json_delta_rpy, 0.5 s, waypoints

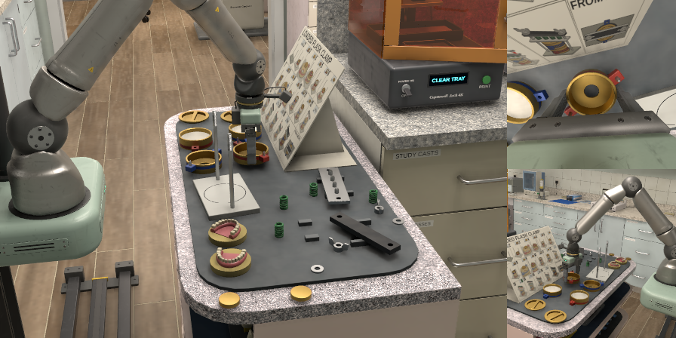R 496 229 37, -1 0 -100, -13 -99 0, 87. Base. Camera 283 -1300 741, 13 89 -44, 99 -15 -3

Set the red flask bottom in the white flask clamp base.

{"arm": {"position": {"x": 2.5, "y": -51.5, "z": 63.5}, "rotation": {"roll": 0.0, "pitch": 0.0, "yaw": 18.2}, "grip": 0.72}, "base": {"forward": 0.0, "left": -0.1, "turn_left": 0.0}}
